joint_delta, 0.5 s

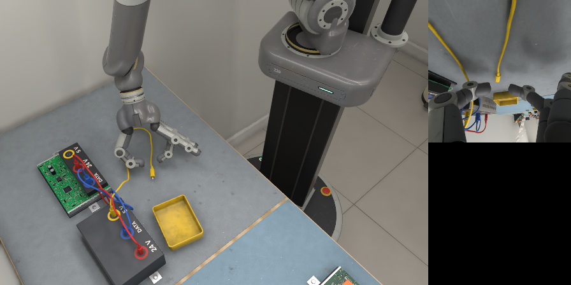R joints 44 50 -10 115 -104 -54 -47, 436 -243 886, 32 45 -83, -72 69 9, 32, tips 0 -29 158, 30 123 158, 0 27 160, -30 125 157. Torso joints 874. Camera 848 218 1701, -54 -34 -77, -54 84 1

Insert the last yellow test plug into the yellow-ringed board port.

R503524506492512512480489t500505500i500502498m500494500r500500500
